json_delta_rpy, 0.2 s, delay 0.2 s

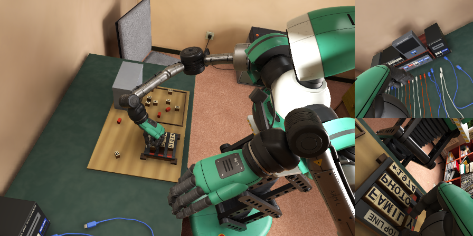R 464 -90 57, 8 25 -97, -96 29 0, 8, tips 16 29 124, 16 60 125, 7 44 63, -10 42 56, -22 41 51. L 438 301 449, 0 0 -100, -100 0 0, 96, tips 15 12 123, 21 -106 124, 4 -106 125, -13 -107 122, -28 -104 102. Base. Camera 583 498 902, -21 -64 -74, -98 18 12

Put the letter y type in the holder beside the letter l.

{"right": {"position": {"x": -0.4, "y": -0.2, "z": -1.9}, "grip": 0.00}}
